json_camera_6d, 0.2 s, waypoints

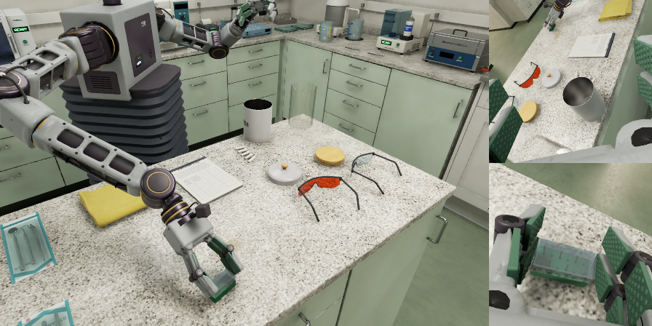R -47 233 672, 61 77 -19, -68 39 -62, 59. L 37 -543 1229, -24 82 -53, -92 -2 38, 112. Camera 608, 0 -84 -54
{"right": {"position": [-0.047, 0.233, 0.672], "rotation": [0.400, -0.510, -0.761, -0.680, 0.392, -0.620], "gripper": 0.059}, "left": {"position": [0.037, -0.543, 1.229], "rotation": [-0.298, -0.576, -0.761, -0.925, -0.023, 0.380], "gripper": 0.112}}

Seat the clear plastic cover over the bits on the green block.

{"right": {"position": [-0.047, 0.241, 0.678], "rotation": [0.409, -0.504, -0.761, -0.679, 0.389, -0.623], "gripper": 0.049}, "left": {"position": [0.039, -0.542, 1.229], "rotation": [-0.298, -0.576, -0.761, -0.925, -0.024, 0.379], "gripper": 0.112}}
